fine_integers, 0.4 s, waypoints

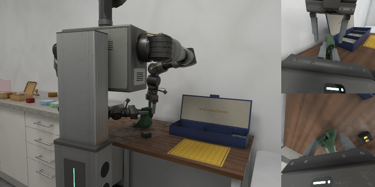R 540 -49 137, 14 10 -98, -77 -62 -17, 74. L 519 -19 126, 63 -78 0, -73 -59 -34, 13. Base. Camera -773 -544 420, 91 40 -12, 41 -91 2
53999,-4921,13722,-26914,12914,-1219,7437,51900,-1871,12579,16146,-11527,19117,1296,0,0,0

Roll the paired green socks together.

56999,-8798,21267,-27027,12839,-1138,10550,52034,-1787,12717,17447,-8706,16887,727,1,-1,-1
